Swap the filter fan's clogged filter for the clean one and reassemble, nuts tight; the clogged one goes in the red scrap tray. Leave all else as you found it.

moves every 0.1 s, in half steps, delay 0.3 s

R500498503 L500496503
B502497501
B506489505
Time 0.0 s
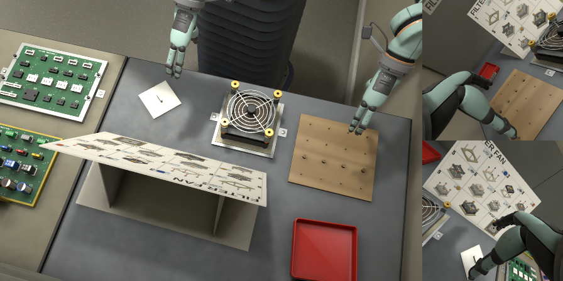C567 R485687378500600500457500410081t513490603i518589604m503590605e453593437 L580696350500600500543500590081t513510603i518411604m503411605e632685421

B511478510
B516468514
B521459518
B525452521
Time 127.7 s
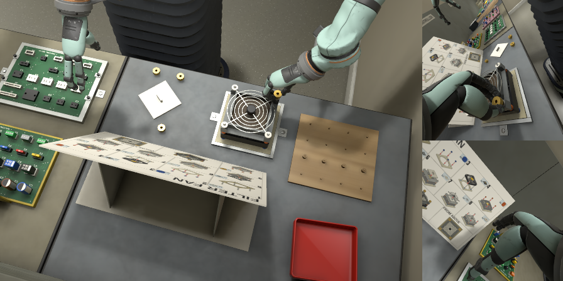C567 R436674364500600500475500403081t513490603i518589604m503590605e393582416 L538711369501600501596499529013t512474604i520449605m505448605e587625424

L497496503498456501500
L495496504500466503500
L495496504500470500500
L497496503500468500500
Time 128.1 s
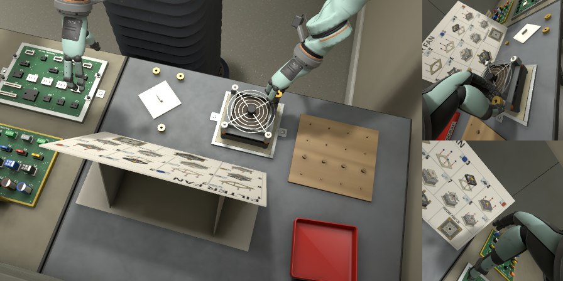C567 R436674364500600500475500403081t513490603i518589604m503590605e393582416 L539711369501600500574499567013t513474604i520449605m505448605e587616425

L498496501500468500500
L498496501499468498500
L498496501499460498500
L498496501500430500500
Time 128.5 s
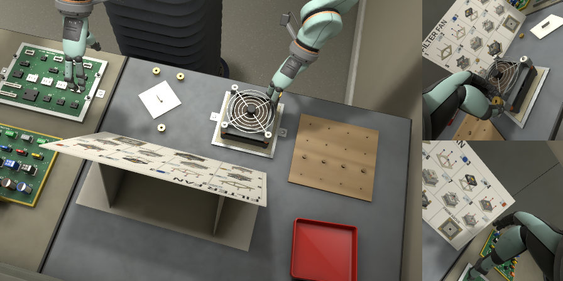C567 R437674363500600500475500403081t513490603i518589604m503590605e393581416 L538711369500600501556499583013t512474604i520449605m505448605e588617428

L498496501500402500500
L498496501497390500500
L500496503497388500500
L500496503500390500500
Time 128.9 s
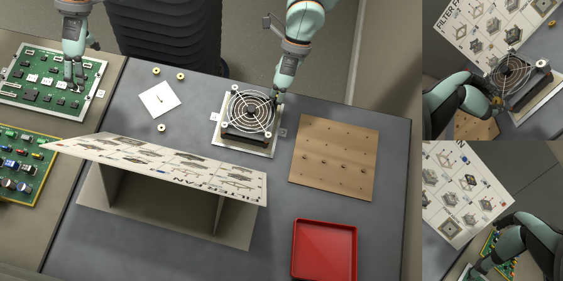C567 R436674364500600500475500403081t513490603i518589604m503590605e393582416 L538711369500600502516498599013t512474604i520449605m505448605e590623431

L497496503502398499500t502491497i499504499m500505498
L497496503500428497500t500497500i500501500m500501500
L497496503500456497500t499501500i500499500m500499500
L498496504502468499500t500501500i500499500m500498500
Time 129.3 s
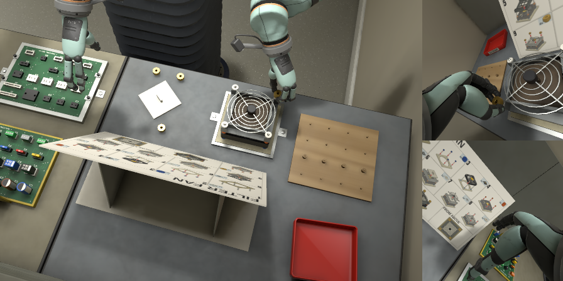C567 R436674363500600500475500403081t513490603i518589604m503590605e393582416 L539711369498600500438499578013t513474604i520449605m505448605e586644429

L497496503502470499500t500501500i500498500m500498500
L494496502500470500500t501502500i500498500m500498500e469556503
L492494499498472501500i500497500m500498500e426636552
L498498501500474500500e391662573
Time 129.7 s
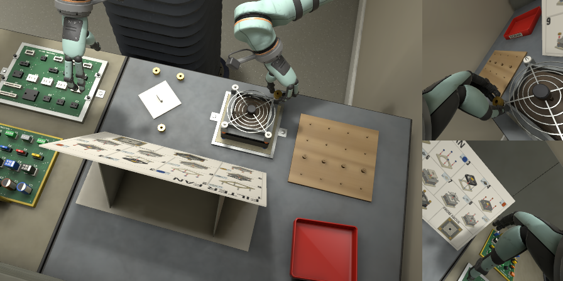C567 R436674363500600500475500403081t513490603i518589604m503590605e393581416 L539710369500600500414500552017t512476605i521447605m505446605e579655424

L505502509502504499500i500499500m500500499e452572551
L501500510500550497500e542472528
L500496503499580498500i500499500e591416518
L501498502500598500500
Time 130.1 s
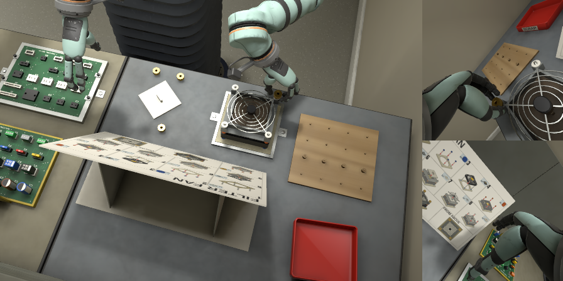C567 R436674363500600500475500403081t513490603i518589604m503590605e393582416 L538710369498600501407498535021t513478605i521445605m505444606e565678432

L500498503500608500500i499499500
L497496503498612501500
L494494502498614501500e555366509
L494494502501614502500
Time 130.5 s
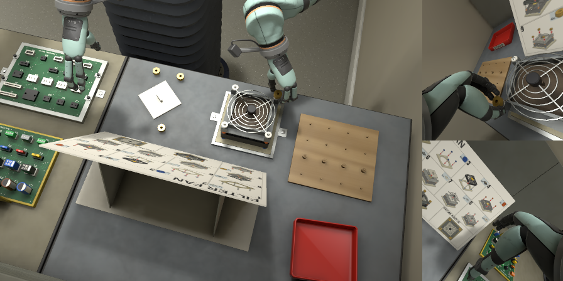C567 R437674364500600500475500403081t513490603i518589604m503590605e393582416 L539711369500600501444499583022t513478605i521444605m505443605e579664438

L495496504501608502500
L498494501500584503500
L500494500500560503500
L501494502500550503500
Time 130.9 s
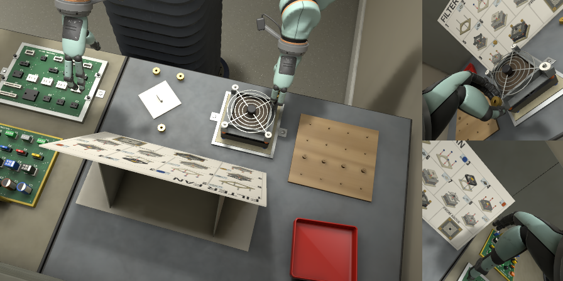C567 R436674364500600500475500403081t513490603i518589604m503590605e393582416 L538711369501600502526498597022t513478605i520444605m505443605e591637439

L503494503498546501500
L503494500499550498500e498508491
L498496501500560500500
L495496504500568503500
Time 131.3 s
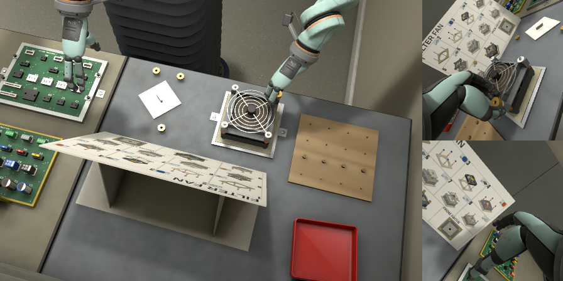C567 R436674363500600500475500403081t513490603i518589604m503590605e393582416 L538711369500600501567499575022t513478605i520444605m505443605e590622431

L495494504498578501500
L497496503500592500500
L496496501500604500500
L497496503502610499500
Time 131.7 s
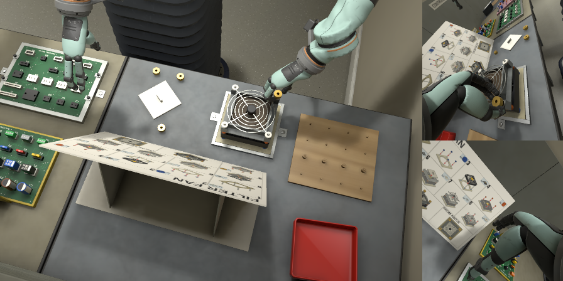C567 R436674364500600500475500403081t513490603i518589604m503590605e393582416 L539710369501600500593499536022t513478605i520444605m505443605e589627430

L497496503502612499500
L498496501500612497500
L500496503500610497500t500498500i500504500m500504500
L498496504500610497500i500505500
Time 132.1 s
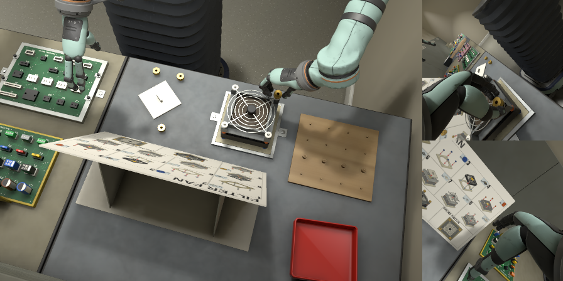C567 R436674363500600500475500403081t513490603i518589604m503590605e393582416 L538710369500600500591500459022t513478605i520443605m505443605e584639422

L500496503499594498500i500505500m500505500
L498496501500550497500i500505500m500505500
L498498501499514496500i500501500m500505500
L500498503m500505500
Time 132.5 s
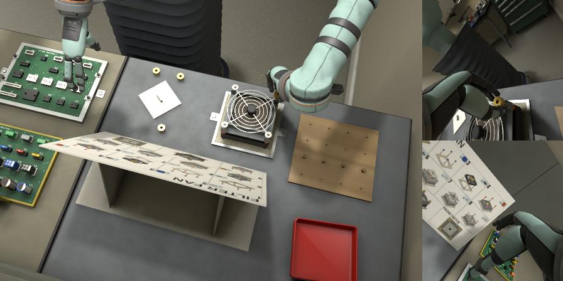C567 R436674363500600500475500403081t513490603i518589604m503590605e393581416 L538710369499600500532500405018t513477605i520447605m505447605e574644409

Lt500496499i500503499m500501499
L501498502500482500500t500490497i499506498m500502498
L501498502500440500500t501486496i499508498m500504497
L500498503500404500500t502485495m500506497
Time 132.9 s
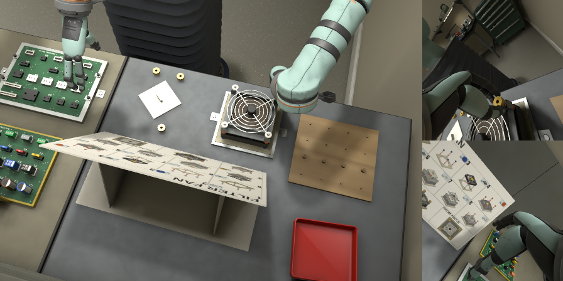C567 R436674364500600500475500403081t513490603i518589604m503590605e393581416 L538710369500600500518500402016t513477605i520448606m505450606e572645406

L501496504500390500500t503486496
L501496504500388500500i498508497
L498498504500388500500
L500496503498388501500e544460565
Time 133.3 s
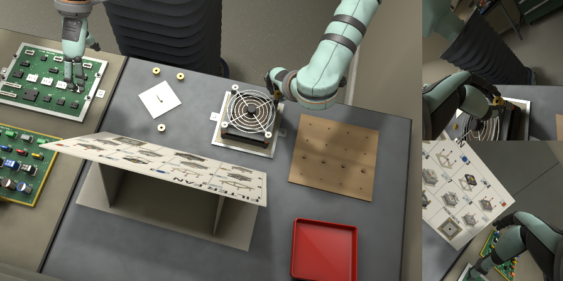C567 R436674363500600500475500403081t513490603i518589604m503590605e393581416 L538710369500600500564500424013t511475604i520449606m506450605e576644411

L500496503498388501500
L500496503500396500500
L498496504500412500500
L498498504497424500500t505486496
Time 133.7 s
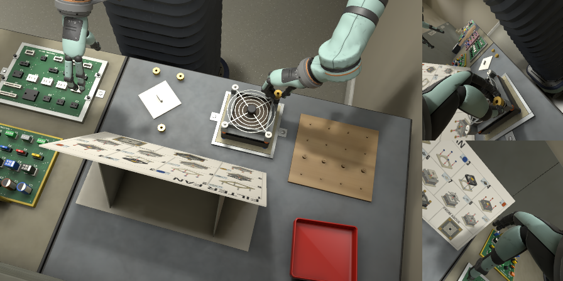C567 R436674364500600500475500403081t513490603i518589604m503590605e393581416 L538710369501600500600499498013t511475604i520449605m506450605e586638425

L500498503497430500500e499440493
L500496506500440500500
L495496507500448503500e508508519
L492498506500452503500e512544537
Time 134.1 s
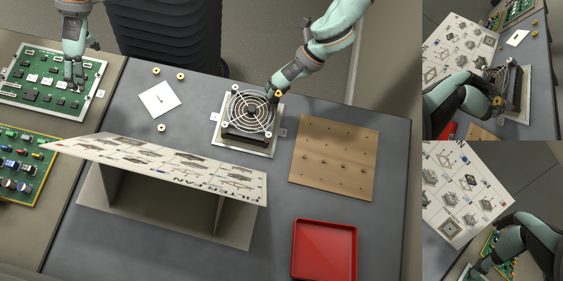C567 R436674364500600500475500403081t513490603i518589604m503590605e393582416 L539710369501600500581499559013t512475604i520449605m506450605e590626431

L497496505498450501500e513562547
L497498505500434500500
L497498505500408500500
L497496503499392498500
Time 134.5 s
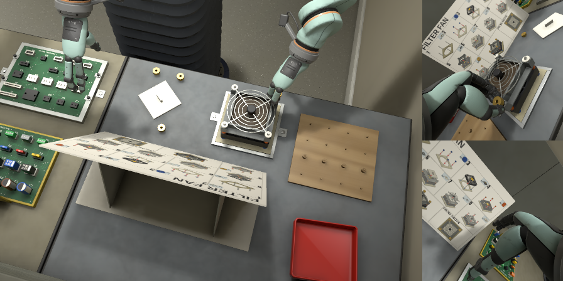C567 R437674363500600500475500403081t513490603i518589604m503590605e393581416 L539710369500600501552499585013t512475604i520449605m506450605e591624434

L497496503499386498500
L497496503499388498500
L497496503499388498500t504487496m499506498
L497496503499398498500t501494498i500504499m500503499
